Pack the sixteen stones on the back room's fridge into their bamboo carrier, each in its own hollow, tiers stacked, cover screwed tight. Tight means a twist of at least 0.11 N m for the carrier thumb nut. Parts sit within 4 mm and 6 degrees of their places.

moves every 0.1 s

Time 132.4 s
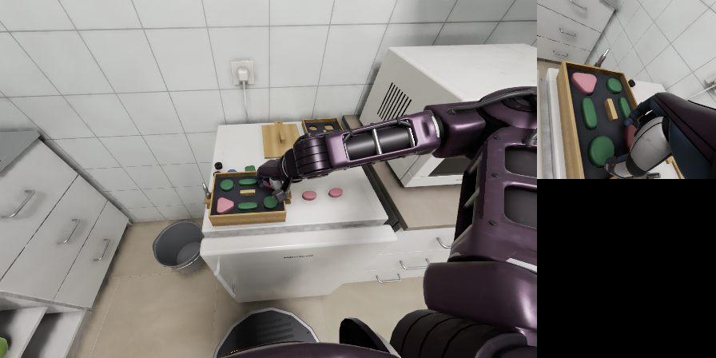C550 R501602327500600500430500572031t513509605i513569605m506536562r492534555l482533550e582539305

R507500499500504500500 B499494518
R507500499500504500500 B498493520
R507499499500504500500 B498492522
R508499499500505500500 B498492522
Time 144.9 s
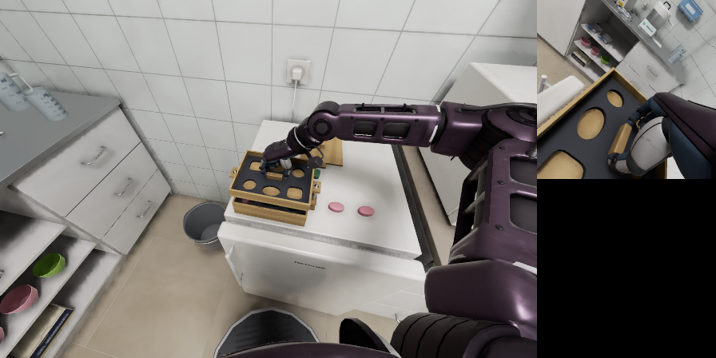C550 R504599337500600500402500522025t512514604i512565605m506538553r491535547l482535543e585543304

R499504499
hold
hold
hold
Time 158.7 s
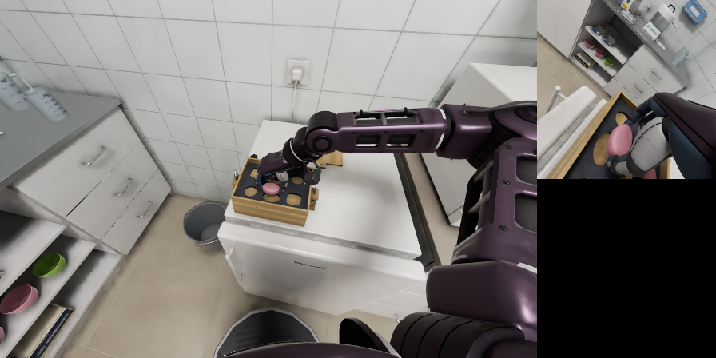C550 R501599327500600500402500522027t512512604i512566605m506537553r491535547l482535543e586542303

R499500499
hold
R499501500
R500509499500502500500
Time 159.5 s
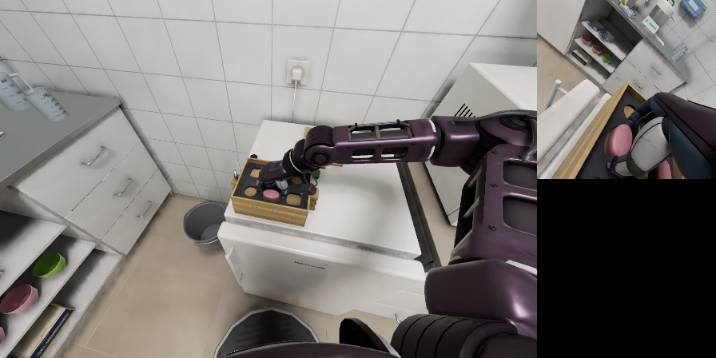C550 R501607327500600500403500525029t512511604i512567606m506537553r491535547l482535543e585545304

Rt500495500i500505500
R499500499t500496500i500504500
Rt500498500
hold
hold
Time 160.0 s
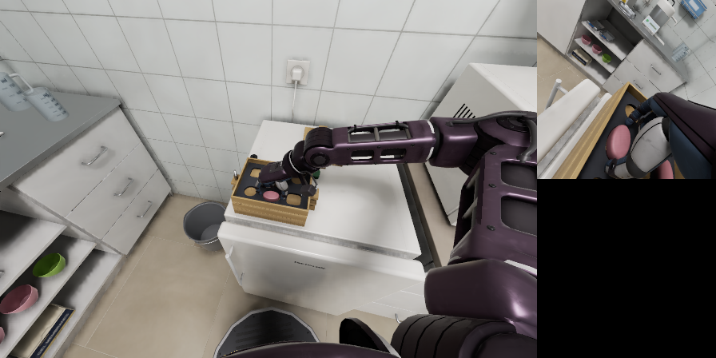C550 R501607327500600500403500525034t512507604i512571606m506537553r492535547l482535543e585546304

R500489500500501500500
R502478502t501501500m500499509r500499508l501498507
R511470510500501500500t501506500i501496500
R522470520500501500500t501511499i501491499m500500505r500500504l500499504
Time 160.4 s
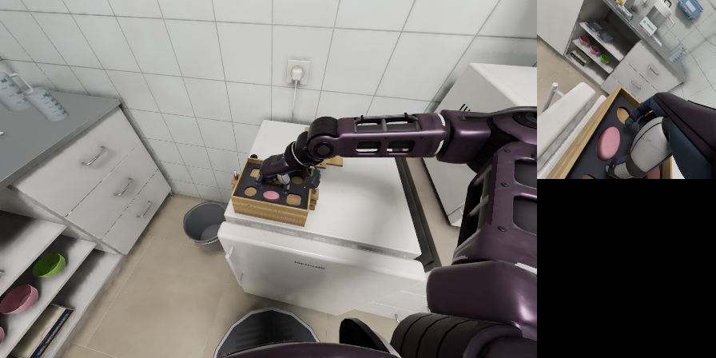C550 R503600329500600500403500526032t512509604i512570606m506536560r492534553l482533548e587543302

R532478530500503500500t500503500i500498500m500501503r500500502l500500502
R538489535500503500500t500497500i500502500e513500488
R540501537500504499500
R540508537500504499500r500500501l500500501
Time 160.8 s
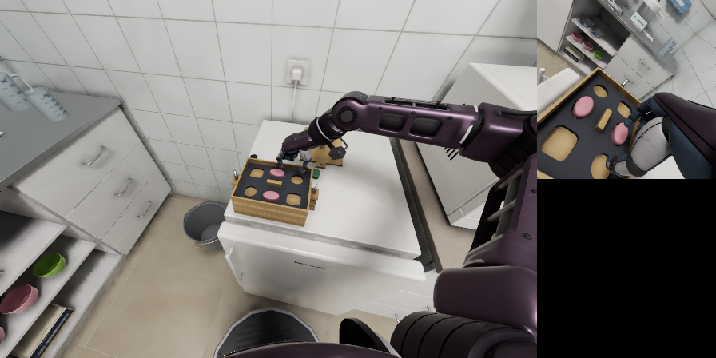C550 R517595342500600500405500530029t512511604i513568605m506537562r492534555l482533550e592543298

R539516536500504500500
R537521534500503500500
R534528531501503499500
R528531526501503499500
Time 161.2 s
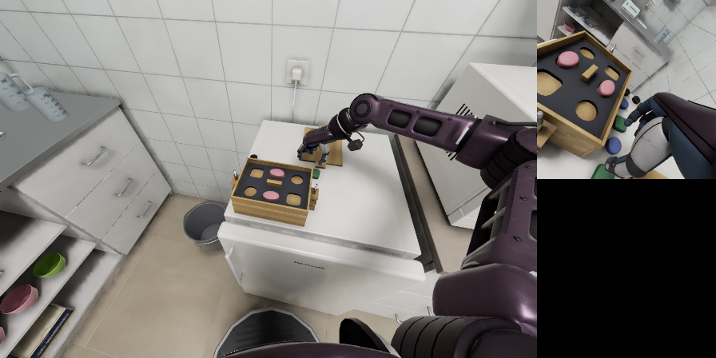C550 R533603356500600499406500534031t512510604i513569605m506537563r492534555l482533550e593549297

R520529519
R512522512e495508505
R506512505501501500500
hold
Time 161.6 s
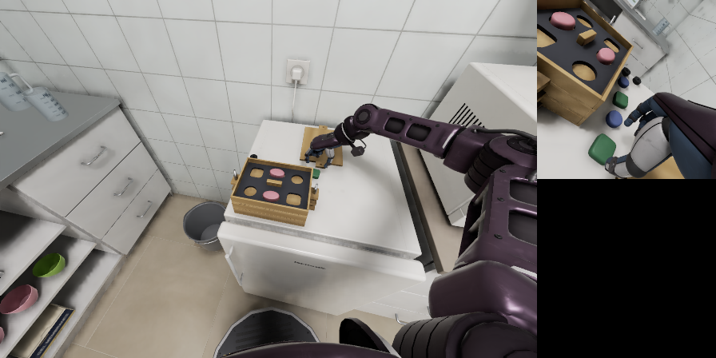C550 R539612362500600500407500536031t512510604i513569605m506537563r492534555l482533550e591553299

hold
hold
hold
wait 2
R499499498
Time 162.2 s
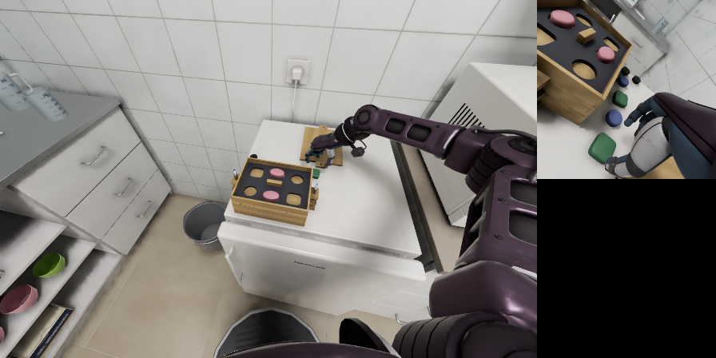C550 R539612362500600500407500537031t512510604i513569605m506537563r492534555l482533550e591553299

hold
hold
hold
R500508499
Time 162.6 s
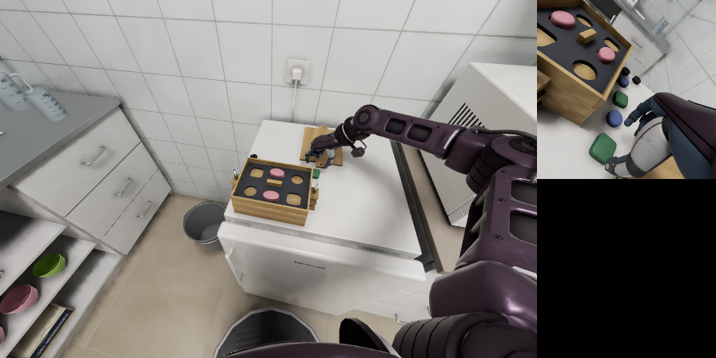C550 R539612362500600500407500537031t512510604i513569605m506537563r492534555l482533550e592553299

R500516499
R499523499
R498523499t500506500i500495500
R499518499
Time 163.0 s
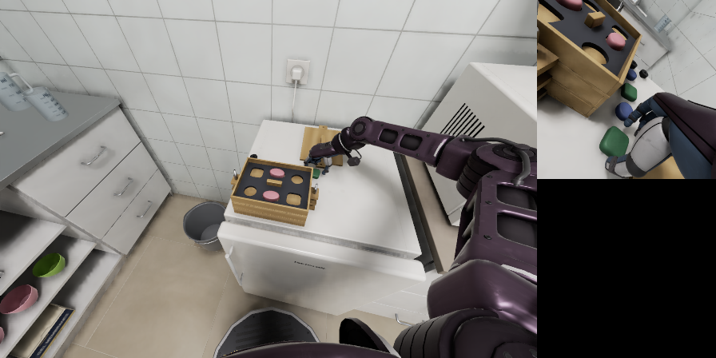C550 R539621362500600500407500536027t513512604i513567605m506537563r492534555l482533550e590557299

R499512499i500495500
R499506499500500499500t500504500i500495500
Rt500504500i500495500
Ri500495500
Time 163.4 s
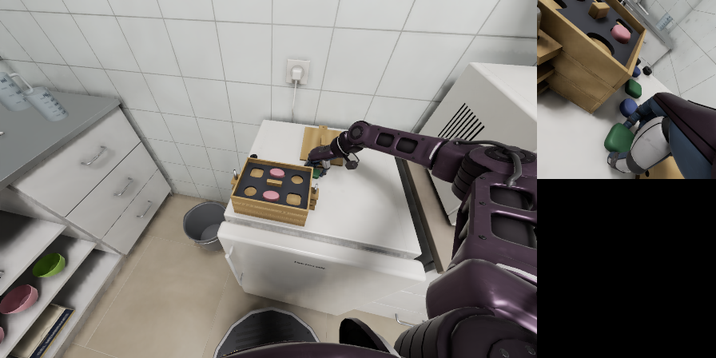C550 R539623362500600500407500536021t513516605i513562606m506537563r492534555l482533550e590558300

Rt500502500i500497500
Rt501507499i501493499m500500498r500500499l500500499
Rt501511498i501488497m500500497r500500497l501500498
Rt501512498
R499493499t500513497i501487497m500500497l501500498
R498481499r500500498l500500498
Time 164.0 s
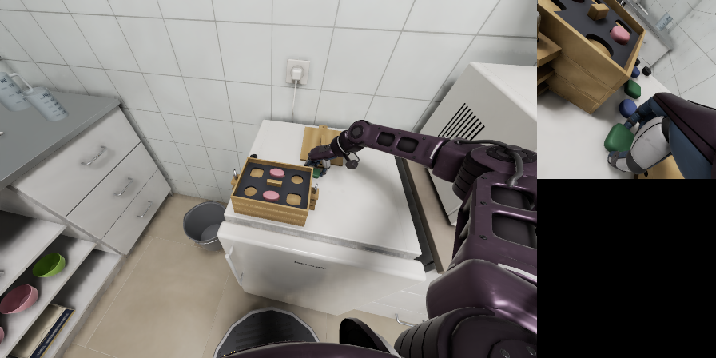C550 R539622362500600500407500537019t513517604i512560605m506537559r492534553l483533548e590558300

R494467498500499501500t501513497m500500497r500500498
R488456496500498501500r500500498l500500498e503479499
R478452493501496501500
R468453491501496501500m500500498r500500498l500501498
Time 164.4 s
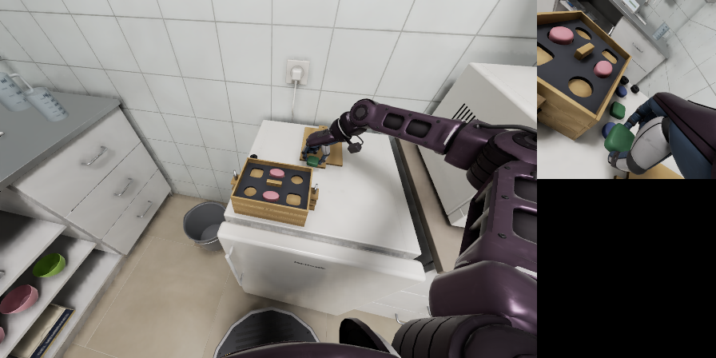C550 R533605360499600501406499533019t513517604i512560605m506537556r492534550l482533546e591551299

R459462489500495501500
R453472487500495501500
R447483486500495502500t500513498m500500498r500501498l500501498e481488514
R444492486501495502500e478492516
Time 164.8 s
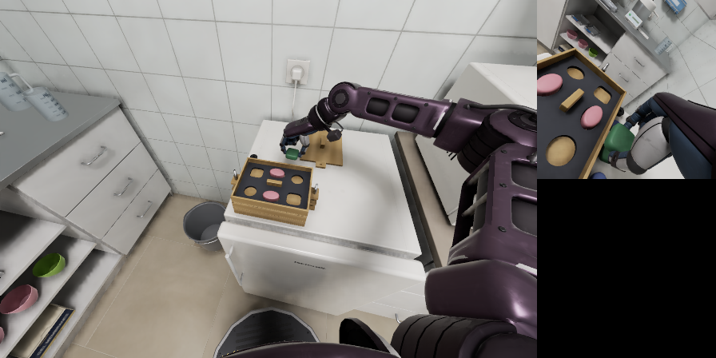C550 R514595356497600501404497527019t512517604i512560605m506537554r492534548l482534544e586545304

R444500485500496502500e475496517
R446506485500496502500e473498517
R455509487500497501500m500501499r500501499e475498514
R465508490501498501500
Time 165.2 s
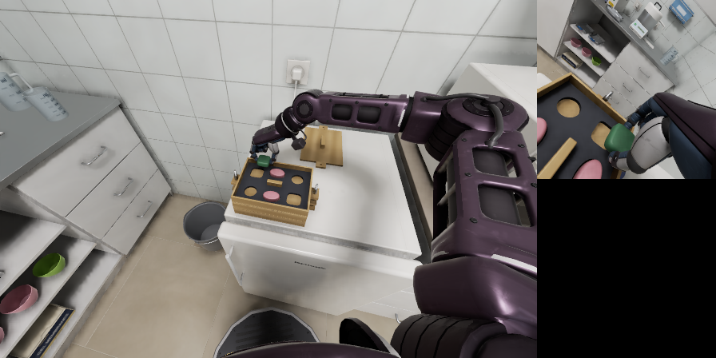C550 R494598350496600501403496522020t512517605i512560605m506538553r492535547l482535543e575543310

R479506493
R490503496
hold
hold
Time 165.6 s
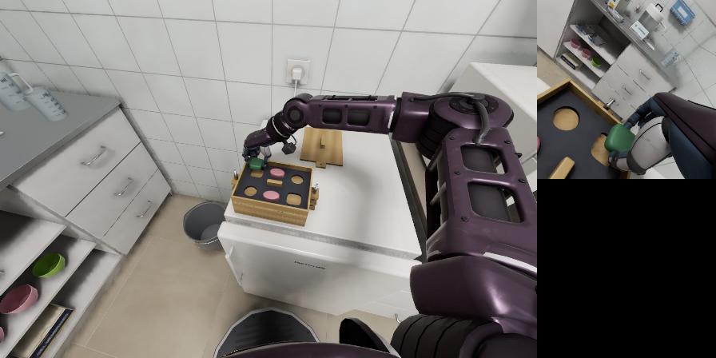C550 R491599349495600501403495522020t512517605i512560605m506538553r492535547l482535543e571544312

R500508499
R500518499500501500500t501510498i502490498r500501500
R500520499t500503500i500497500r500501500
R499515499t500499500i500501500r500499500
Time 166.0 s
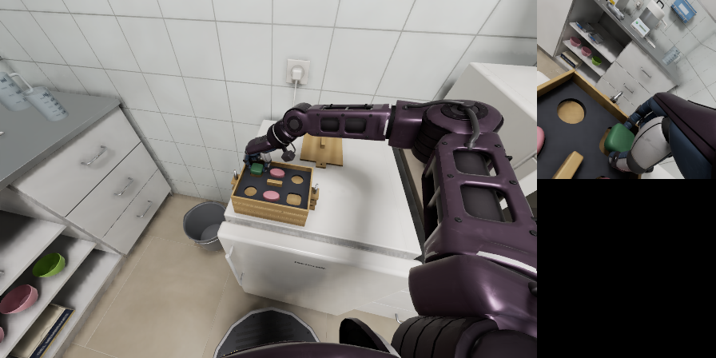C550 R491605349495600501403495523021t512516605i512561606m506538553r492536547l482535543e571546312

R499507498t500497500i500503500r500499500
R499502498t500496500i500505500
Rt500496500
Ri500502500
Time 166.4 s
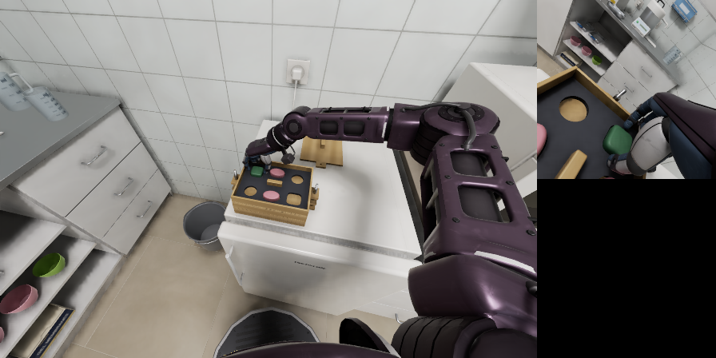C550 R491606349495600501403495523027t512512605i512566606m506538553r492535547l482535543e571547313

Rt500497500
R499495499
R499486499
R502474501500498500500t501496500i500504500m500499504r500500501l500500502
R506464505500494499500t501498500m500498506r500499505l500499503e502487498
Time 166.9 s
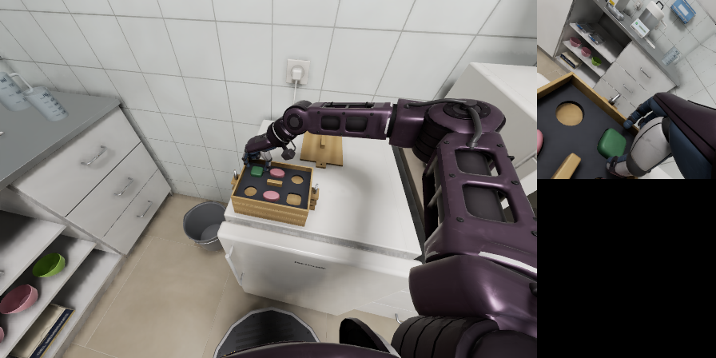C550 R491601349495600501403495522030t512510605i512566605m506538553r492535547l482535543e572546312

R515468513500489498500m500498506r500499504l500498505e502492498
R525485522499486498500m499500505l500499503e500505500
R531506527499484498500m499500504r499500504l500500503e494516504
R531523526500483498500
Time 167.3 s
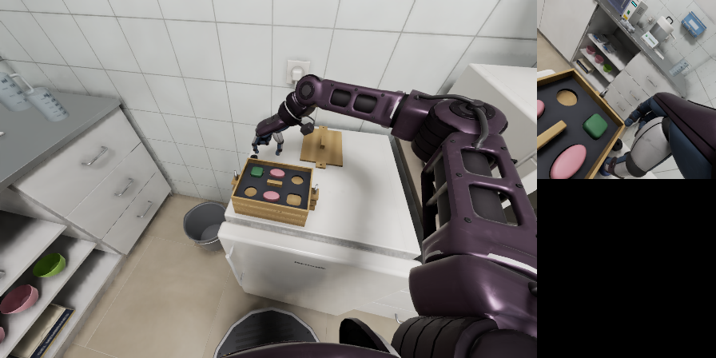C550 R500595358497600500400497504032t513509605i512569605m505536561r492534552l482533548e571547313

R527532523501483498500m500500502r500500504
R523535520501484498500r500500502l501500501
R518532516501488498500
R512525511501492498500
